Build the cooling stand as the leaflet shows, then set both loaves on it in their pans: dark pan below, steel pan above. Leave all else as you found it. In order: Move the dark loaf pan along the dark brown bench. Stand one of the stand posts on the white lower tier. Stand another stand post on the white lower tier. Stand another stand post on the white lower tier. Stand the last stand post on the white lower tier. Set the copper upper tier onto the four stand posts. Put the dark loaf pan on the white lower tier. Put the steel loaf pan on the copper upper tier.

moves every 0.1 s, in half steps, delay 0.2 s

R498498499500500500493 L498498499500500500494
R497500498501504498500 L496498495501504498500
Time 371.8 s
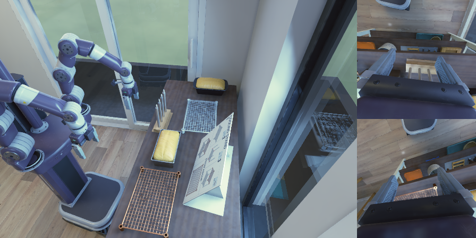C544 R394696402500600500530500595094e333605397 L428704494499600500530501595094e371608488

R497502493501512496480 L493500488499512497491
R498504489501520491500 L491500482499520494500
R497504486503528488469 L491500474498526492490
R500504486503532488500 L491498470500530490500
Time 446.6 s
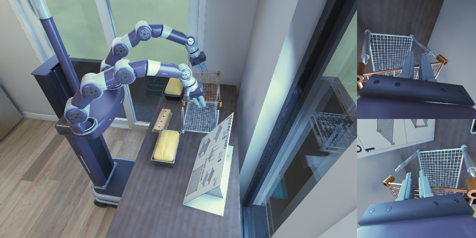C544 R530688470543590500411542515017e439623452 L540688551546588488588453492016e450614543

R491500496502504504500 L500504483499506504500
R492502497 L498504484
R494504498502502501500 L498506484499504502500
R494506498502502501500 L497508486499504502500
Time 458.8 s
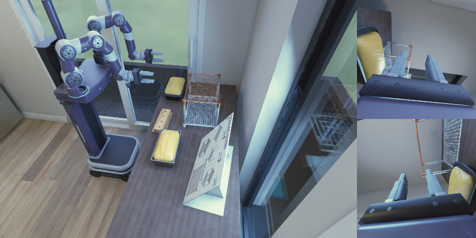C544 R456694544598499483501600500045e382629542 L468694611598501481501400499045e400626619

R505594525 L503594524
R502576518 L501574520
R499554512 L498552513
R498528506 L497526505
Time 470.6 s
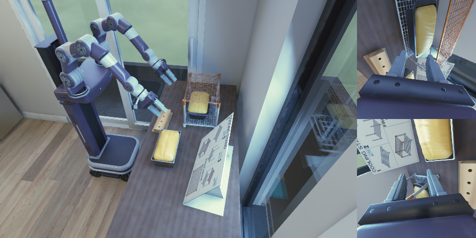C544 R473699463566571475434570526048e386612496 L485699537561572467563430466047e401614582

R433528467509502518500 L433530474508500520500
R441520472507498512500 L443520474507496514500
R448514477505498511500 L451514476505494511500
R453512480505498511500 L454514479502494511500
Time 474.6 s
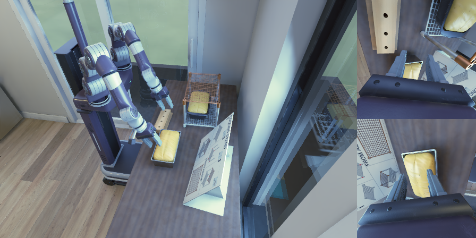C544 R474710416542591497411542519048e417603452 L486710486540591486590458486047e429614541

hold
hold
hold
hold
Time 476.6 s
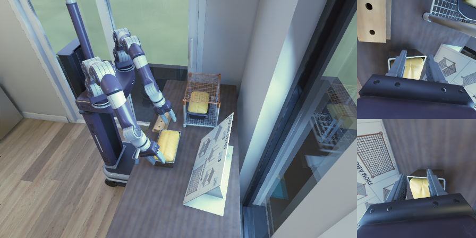C544 R474721401542591497411542519048e421617440 L486721472540591486590458486047e434627528

hold
hold
R498498499
R497498498
R497498498
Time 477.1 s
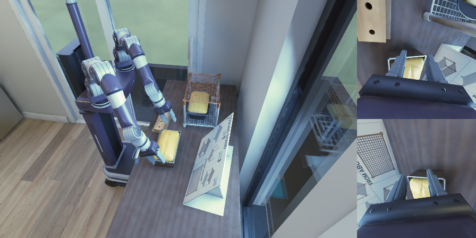C544 R474721401542591497411542519048e421617440 L486721471540590486590458486047e434627528

hold
hold
hold
R504520505 L503522499
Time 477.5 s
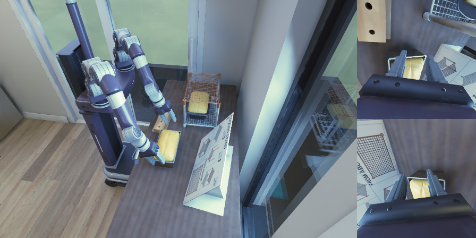C544 R474721400542591497411542519048e421617440 L486721472540590486590458486047e434627528

R510546507 L508546496
R515564506 L513564492
R515566506 L515566488
R513554513 L510554485
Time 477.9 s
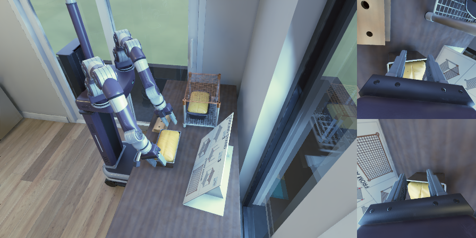C544 R476730401542591497411542519048e423625439 L488729470540591486590458486047e436633525

R509536518 L504536483
R505516521 L498516484
R501504520 L495504487
R502498516 L495498489
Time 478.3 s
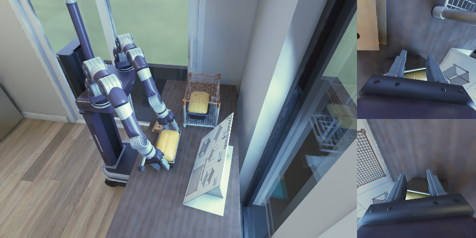C544 R478739404542591497411542519048e424633440 L489738467540591486590458486047e438642521

R501496513 L495498489
R500498510 L497498491
hold
hold
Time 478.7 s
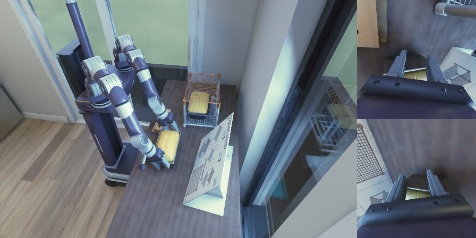C544 R479738405542591496411542518048e424633442 L489738466540591487590458486047e438643520

R501498513e499504509 L496498488e498502496
R502494516 L496494485
R502474518 L496474485
R504448519 L497446486
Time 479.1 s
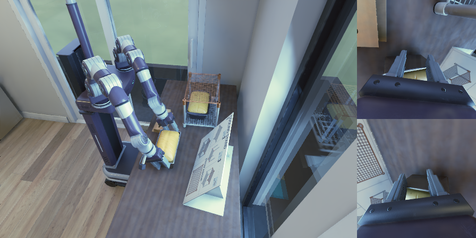C544 R479738405542591496411542517048e424634442 L489738466540591487590458487047e438642520

R509424526 L504414493
R516408533 L511396502
R525400538 L520390509
R532398541 L527388511
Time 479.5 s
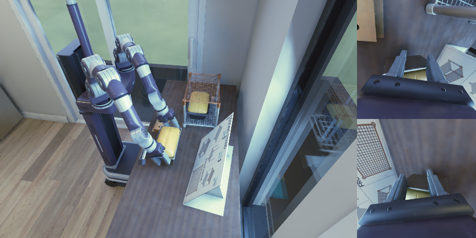C544 R481725407542591496411542517048e422624447 L491726467540591488590458486047e437633524

R535398541 L528388512
R534398540 L527386514
R533398544503500499500 L526388518
R532398548 L527388521
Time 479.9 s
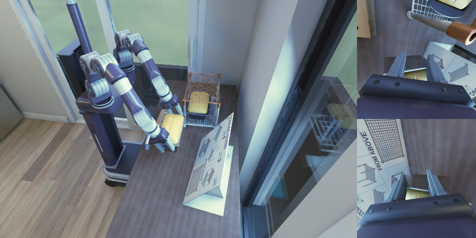C544 R487704412542591496411542518049e421612454 L498705472540591487590459486047e438621531

R535400555503500499500 L529394529497500498500
R537406563 L529400539
R538416576 L530410552
R537426588 L531420562
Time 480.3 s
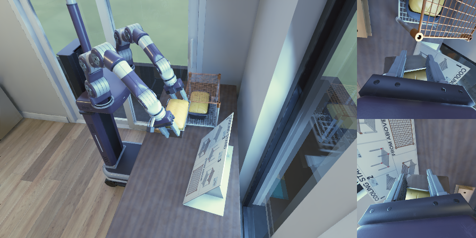C544 R495685420542591496411542518048e419604461 L505685480540591487590458486047e438612539

R538444598 L529442575498500499500
R535462601 L527458578
R530478588 L521474565
R523484569 L516480544
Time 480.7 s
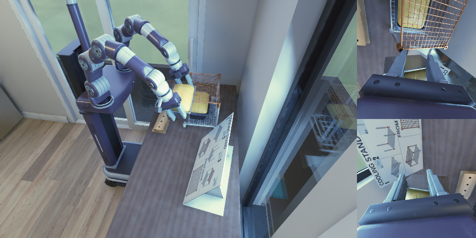C544 R502674437542591496411542517049e419600469 L512674497541590487590458487047e438605549

R512488542 L505486518
hold
R501492513501500498500 L493490488
hold
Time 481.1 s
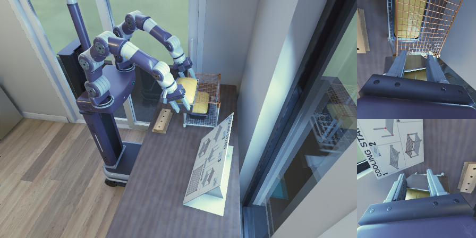C544 R505673444542591497411542517049e419600472 L515673504541591487590458487047e438603553

R502494516
R509492530 L502490504
R517490550 L510488521
R530488573 L521486543
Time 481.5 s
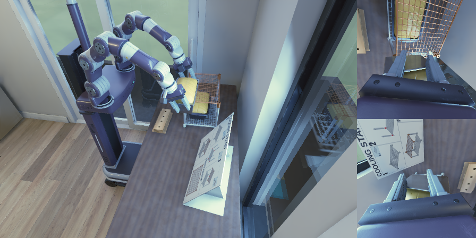C544 R506673445542591497411542517049e420600473 L516673505541591488590458487047e438603553

R540488590 L532486560497500501500
R548490597 L538490569
R551492600 L541492569
R553494601502500497500 L542492570
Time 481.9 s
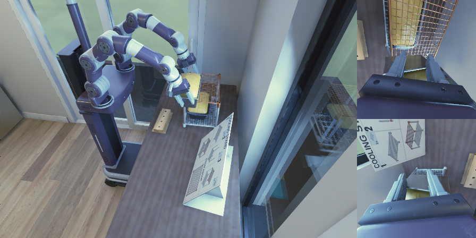C544 R515672461541591496410541517049e424601477 L524672521540591487590458487047e440602559

R554494599 L542492570
R554494599 L543494568
R554492599502500497500 L543494568
R551498595 L541500564498500499500
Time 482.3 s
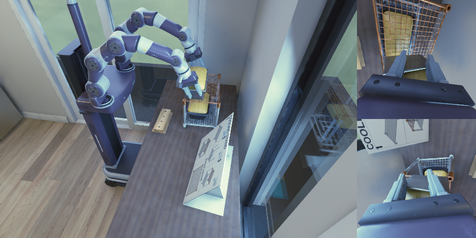C544 R525673478541591497410541516049e432604483 L535672538540591487590458488047e446603565

R548506590 L537508559
R535518570 L526518537
R519526544 L509526511
R504518522 L497520491
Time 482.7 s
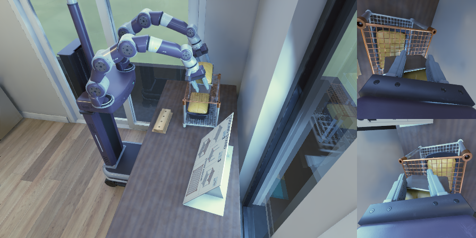C544 R533676491541591497410541515049e441611489 L543675551541590487590458489047e452607570

R500502514 L490504483
hold
L491492484
hold
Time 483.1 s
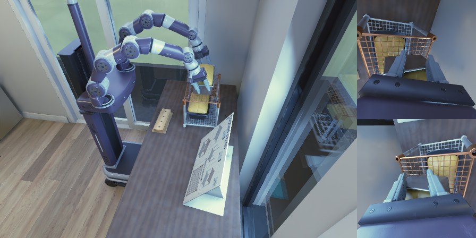C544 R534679492541591497410541515049e442612489 L543679552541590488590458489047e453608571

R502494516 L494496484
R502502516 L494504484
R500510514 L491512484
R499514516 L491516484
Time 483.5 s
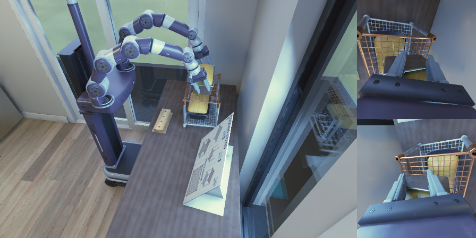C544 R534681492541591497410541515049e442612489 L543680552541590488590458489047e453608571

R500512514 L492514483
R502504516
L492500483
hold
